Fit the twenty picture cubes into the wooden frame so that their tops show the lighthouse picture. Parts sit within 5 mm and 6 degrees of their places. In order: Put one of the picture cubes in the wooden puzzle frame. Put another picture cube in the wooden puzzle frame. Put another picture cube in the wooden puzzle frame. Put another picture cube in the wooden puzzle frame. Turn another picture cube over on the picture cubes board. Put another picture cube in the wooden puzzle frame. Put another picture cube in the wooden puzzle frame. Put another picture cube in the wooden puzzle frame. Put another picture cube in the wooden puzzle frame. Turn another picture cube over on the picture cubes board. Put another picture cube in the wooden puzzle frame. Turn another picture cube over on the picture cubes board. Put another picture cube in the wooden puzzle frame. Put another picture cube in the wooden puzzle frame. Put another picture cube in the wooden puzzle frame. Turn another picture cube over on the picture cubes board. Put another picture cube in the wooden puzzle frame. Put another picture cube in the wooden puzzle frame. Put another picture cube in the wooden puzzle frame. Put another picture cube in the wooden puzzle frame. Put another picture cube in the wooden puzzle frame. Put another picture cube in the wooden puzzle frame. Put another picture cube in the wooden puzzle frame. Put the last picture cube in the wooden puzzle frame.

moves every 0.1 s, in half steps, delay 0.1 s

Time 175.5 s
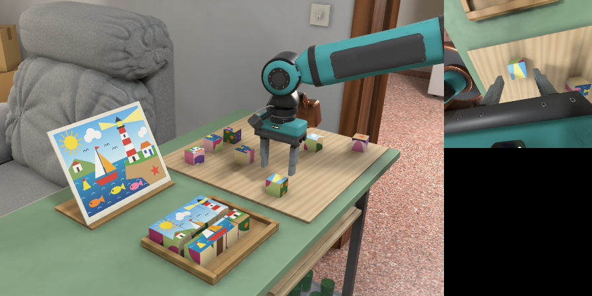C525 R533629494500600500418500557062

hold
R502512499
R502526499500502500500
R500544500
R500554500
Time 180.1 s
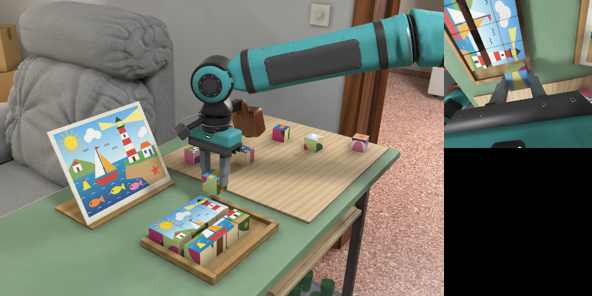C525 R496628474500600500420500561039

R502544499
R500536497
R499520496
R500510497
R502504499
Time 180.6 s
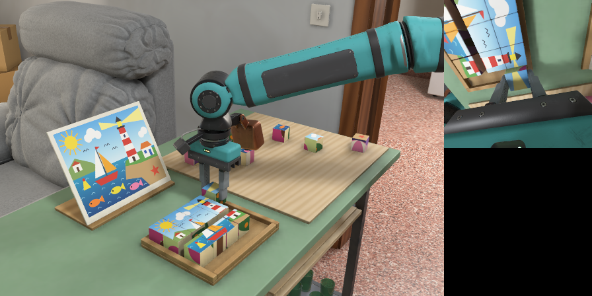C525 R496635474500600500420500561039

R502506499
R502512499
R500518500
R500518503
R498514504
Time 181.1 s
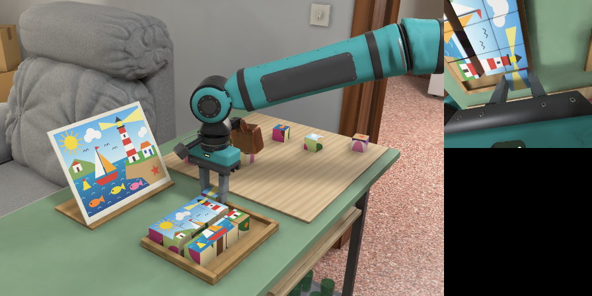C525 R495638474500600500420500561039

hold
hold
hold
R501498502500500500510
R503498500500500500504
R503496500
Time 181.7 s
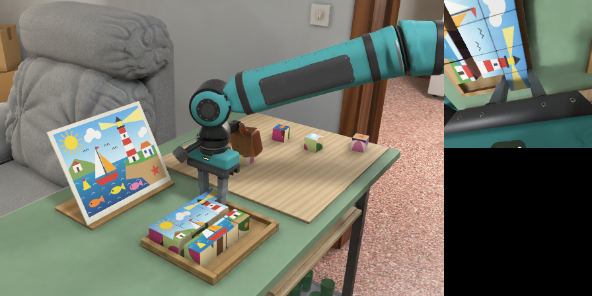C525 R495639474500600500420500561048

R502488499
R502474499
R503446500
R505422504
R515414516
